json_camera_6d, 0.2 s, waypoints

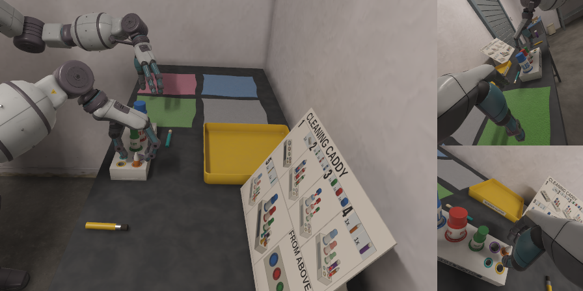R -231 18 929, 0 83 55, 100 -1 2, 45, tips 21 25 153, 30 90 154, 5 91 155. L -265 -220 1271, 9 94 34, -52 -25 82, 119, tips 21 14 152, 30 -130 154, 6 -130 154. Base. Camera 611, 6 -84 -54
{"right": {"position": [-0.231, 0.018, 0.929], "rotation": [-0.020, -0.551, 0.834, 1.000, -0.008, 0.019], "gripper": 0.045, "thumb": [0.021, 0.025, 0.153], "index": [0.030, 0.090, 0.154], "middle": [0.005, 0.091, 0.155]}, "left": {"position": [-0.265, -0.220, 1.271], "rotation": [-0.850, 0.250, -0.463, -0.519, -0.248, 0.818], "gripper": 0.119, "thumb": [0.021, 0.014, 0.152], "index": [0.030, -0.130, 0.154], "middle": [0.006, -0.130, 0.154]}, "base": [0.000, 0.000, 0.000]}

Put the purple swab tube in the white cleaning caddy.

{"right": {"position": [-0.231, -0.009, 0.909], "rotation": [-0.020, -0.547, 0.837, 0.999, 0.014, 0.033], "gripper": 0.045, "thumb": [0.021, 0.025, 0.153], "index": [0.030, 0.090, 0.154], "middle": [0.005, 0.090, 0.154]}, "left": {"position": [-0.265, -0.220, 1.271], "rotation": [-0.850, 0.250, -0.463, -0.519, -0.248, 0.818], "gripper": 0.119, "thumb": [0.021, 0.014, 0.152], "index": [0.030, -0.130, 0.154], "middle": [0.006, -0.130, 0.154]}, "base": [0.000, 0.000, 0.000]}
